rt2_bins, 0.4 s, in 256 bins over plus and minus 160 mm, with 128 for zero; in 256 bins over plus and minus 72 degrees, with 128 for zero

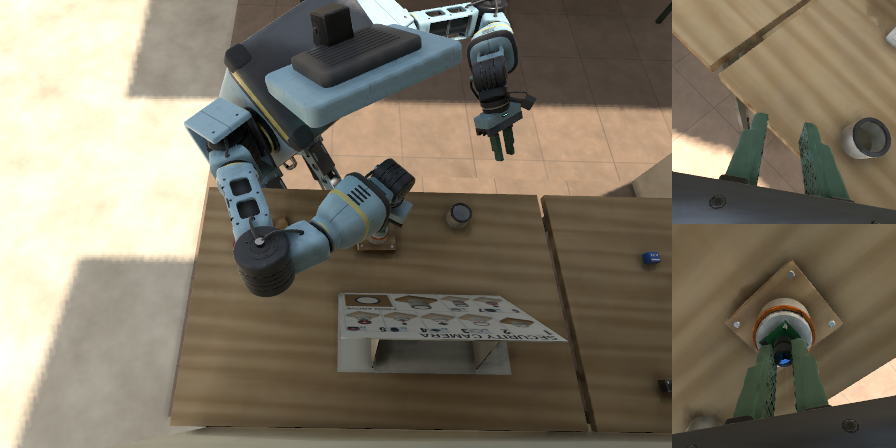R 395 -91 103, 0 1 -100, -97 -25 0, 15. L 508 264 156, 66 -16 -73, -23 -97 0, 28. Base. Camera 584 -484 1016, -27 31 -91, 72 69 2

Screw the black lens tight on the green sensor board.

0 128 127 128 128 128 132 189 128 128 128 128 128 128 190 128 128 128
